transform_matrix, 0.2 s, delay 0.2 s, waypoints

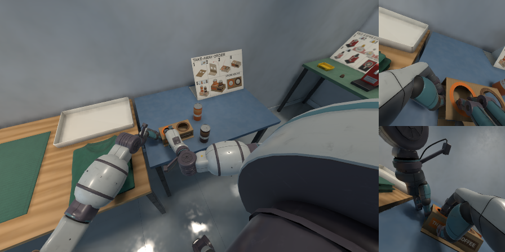R 562 -253 46, 61 -16 -78, 74 -23 63, 24, tips 19 36 152, 29 81 154, 6 80 154. L 622 -224 15, -24 -70 -67, -95 2 31, 0, tips 23 -44 154, 28 -59 152, 9 -56 79. Base. Head -38 50. Camera 118 -46 719, 51 -40 -76, -62 -79 0
right matrix: 0.277 0.741 0.611 0.562 0.961 -0.227 -0.160 -0.253 0.020 0.632 -0.775 0.046; gripper: 0.024; thumb: 0.019 0.036 0.152; index: 0.029 0.081 0.154; middle: 0.006 0.080 0.154
left matrix: 0.203 -0.949 -0.241 0.622 -0.714 0.025 -0.699 -0.224 0.670 0.314 -0.673 0.015; gripper: 0.000; thumb: 0.023 -0.044 0.154; index: 0.028 -0.059 0.152; middle: 0.009 -0.056 0.079
base: 0.000 0.000 0.000
head: -0.668 0.872

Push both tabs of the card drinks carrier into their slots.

right matrix: 0.272 0.734 0.623 0.565 0.962 -0.218 -0.163 -0.255 0.016 0.644 -0.765 0.043; gripper: 0.010; thumb: 0.019 0.038 0.152; index: 0.029 0.079 0.154; middle: 0.006 0.079 0.154
left matrix: 0.198 -0.952 -0.234 0.622 -0.725 0.018 -0.689 -0.226 0.660 0.306 -0.686 0.004; thumb: 0.023 -0.062 0.148; index: 0.028 -0.053 0.150
